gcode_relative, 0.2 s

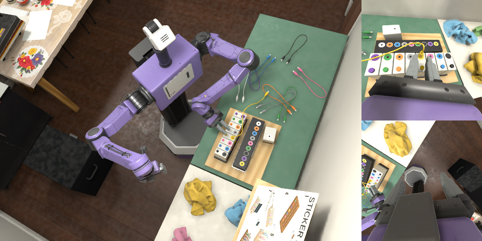R 441 -420 1209, 0 0 -100, -36 -93 0, 94. L 459 13 975, 83 11 -55, 13 -99 0, 21. Base. Camera 852 -337 2490, -37 13 -92, 66 73 -17

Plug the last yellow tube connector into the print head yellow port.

T2 G91 G1 X-0.4 Y0.1 Z0.8
